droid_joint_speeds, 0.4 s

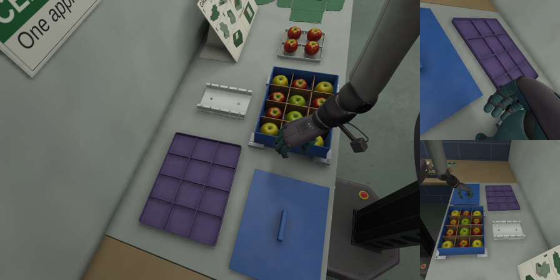R joints 16 46 8 136 -31 -34 -10, 392 31 119, -1 -1 -100, 88 48 -1, 31, tips 15 24 124, 21 70 125, 4 70 125, -13 71 122, -28 72 109. Torso joints 869. Base. Camera 451 376 770, 27 -42 -87, -94 -33 -13

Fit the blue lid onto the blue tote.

[-0.90, 0.02, 0.10, 0.02, 1.32, -0.20, -0.05, 0.68, 0.000, -0.010, 0.003, 0.000, 0.005, 0.001, 0.000, 0.002, 0.004, 0.000, 0.000, 0.000, 0.000, 0.000, 0.000, 0.000, 0.000, 0.000, 0.000]
